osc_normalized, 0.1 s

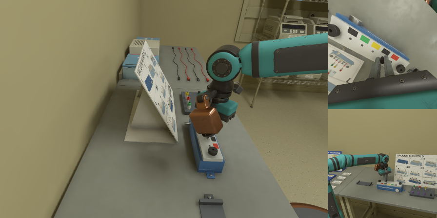R 457 -336 92, 0 0 -100, -53 85 0, 11. Base. Camera 745 104 468, -24 -82 -52, -97 25 6

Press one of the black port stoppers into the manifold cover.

[0.004, 0.002, -0.004, 0.000, 0.000, 0.000, 1.00, 0.000, 0.000, 0.000]
